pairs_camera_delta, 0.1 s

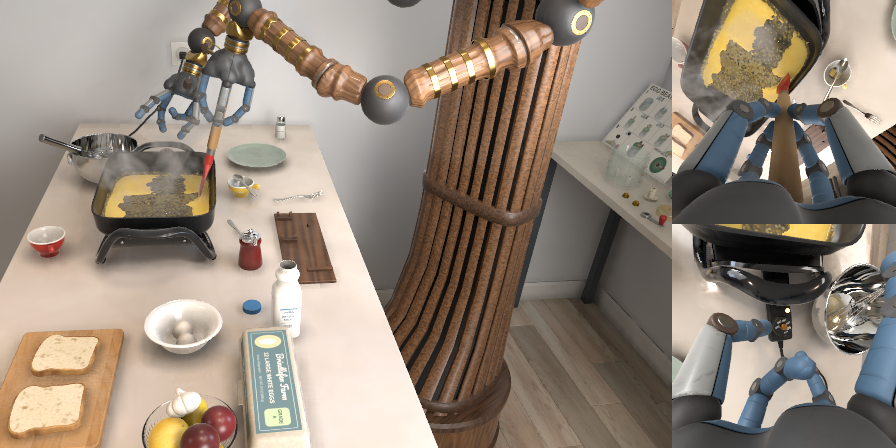R -500 -286 1870, -33 94 9, -81 -34 48, 55, tips 0 -37 179, 141 0 160, 0 38 178, 26 0 113. L -303 -275 1582, -30 85 43, -7 -47 88, 20, tips 0 20 178, 21 1 179, 1 -19 178, -19 0 178. Base. Camera 844, 8 -87 -49

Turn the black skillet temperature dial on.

R: position x=+1 y=-1 z=+0 grip=-1 index index_x=-1 index_y=+0 index_z=+0 middle middle_x=+0 middle_y=+0 middle_z=+0 ring ring_x=+0 ring_y=+0 ring_z=+0 | L: position x=+0 y=-7 z=+8 rotation rx=-0.4 ry=-1.2 rz=+2.1 grip=-15 thumb thumb_x=-3 thumb_y=-18 thumb_z=-11 index index_x=-28 index_y=+0 index_z=-18 middle middle_x=+1 middle_y=+26 middle_z=-16 ring ring_x=+30 ring_y=+0 ring_z=-20 | base forward=+0 left=+0 turn_left=+0.0
